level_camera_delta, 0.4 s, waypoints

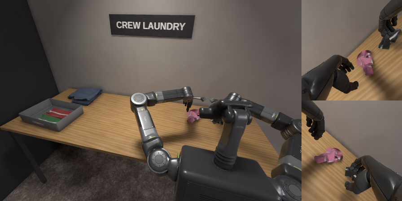R 479 559 813, 2 99 14, 14 -14 98, 39, tips 15 20 124, 21 74 125, 4 74 126, -13 74 122, -28 76 110. L 295 560 867, 6 99 13, -41 14 -90, 39, tips 14 -20 125, 21 -74 126, 4 -74 125, -13 -74 122, -28 -76 109. Base. Camera 733, 1 50 87, 100 -2 0

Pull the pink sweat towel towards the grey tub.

R500500501500500500499t500501500i500500500m500500500r500500500l500499500 L500500501500500500501t500500500i500500500m500500500r500501500l500500500 B504480500
